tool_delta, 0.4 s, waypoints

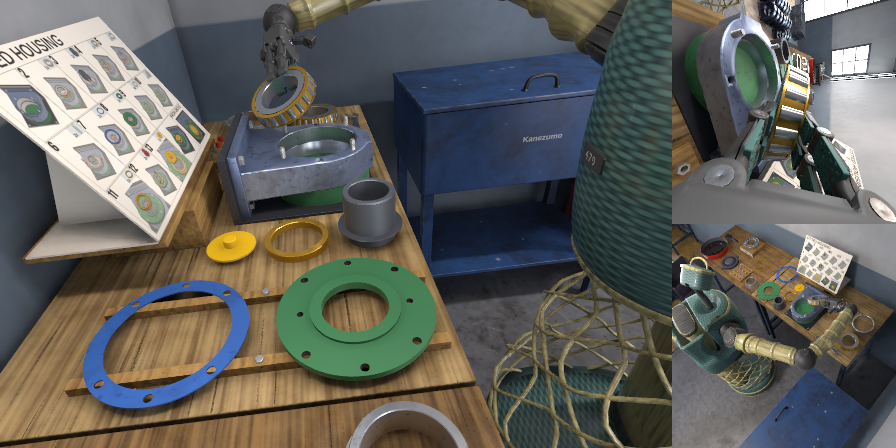R -138 217 917, 7 37 -93, -37 -86 -37, 29. Base. Camera 1266, -5 55 83, 100 9 0

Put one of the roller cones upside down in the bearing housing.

R519545494530477554472 B500500500
